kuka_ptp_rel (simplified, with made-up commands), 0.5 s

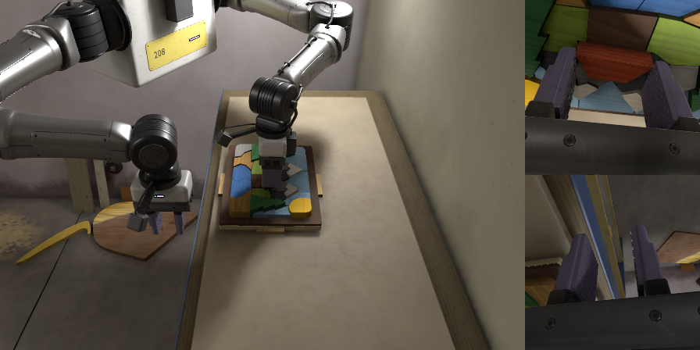R joints 96 74 -106 119 -94 80 -80, 421 -380 84, 0 0 -100, -81 -59 0, 32. L joints 86 -2 -95 82 87 -84 -60, 472 -129 72, -1 -1 -100, -58 81 0, 59. Torso joints 413. Base. Camera 915 -758 653, -47 64 -61, 80 60 0

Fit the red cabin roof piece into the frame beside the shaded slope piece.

L: PTP_REL {A1 -1.01, A2 -0.09, A3 -0.59, A4 -0.41, A5 -0.89, A6 0.70, A7 -0.17}
L: GRIP(52.3)
